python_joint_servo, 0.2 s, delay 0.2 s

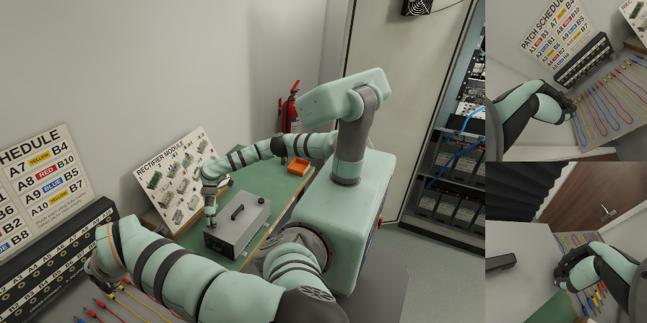R joints 64 30 -73 65 132 -78 -60, 457 -45 120, 1 -1 -100, -44 90 -1, 19, tips 11 23 104, 21 54 105, 4 55 105. L joints 49 145 -47 129 131 -50 35, 300 442 463, 0 0 -100, -99 -17 0, 0, tips 13 -36 104, 20 -42 105, 5 -41 105. Torso joints 414. Base. Camera -121 598 995, 46 -69 -57, -85 -53 -4
right.servo_j([1.114, 0.520, -1.267, 1.141, 2.309, -1.354, -1.039])
right.gripper.move(0.019)
right.move_thumb(0.011, 0.023, 0.104)
right.move_index(0.021, 0.054, 0.105)
right.move_middle(0.004, 0.055, 0.105)
left.servo_j([0.850, 2.532, -0.824, 2.246, 2.287, -0.880, 0.612])
left.gripper.move(0.000)
left.move_thumb(0.013, -0.036, 0.104)
left.move_index(0.020, -0.042, 0.105)
left.move_middle(0.005, -0.041, 0.105)
torso.move(0.414)
base.move(0.000, 0.000, 0.000)

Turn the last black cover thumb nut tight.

right.servo_j([1.130, 0.731, -1.454, 1.580, 1.560, -0.691, 0.025])
right.gripper.move(0.004)
right.move_thumb(0.016, 0.050, 0.093)
right.move_index(0.018, 0.040, 0.100)
right.move_middle(0.004, 0.042, 0.099)
left.servo_j([0.846, 2.530, -0.821, 2.245, 2.285, -0.880, 0.615])
left.move_thumb(0.014, -0.039, 0.102)
left.move_index(0.020, -0.040, 0.105)
left.move_middle(0.006, -0.040, 0.105)
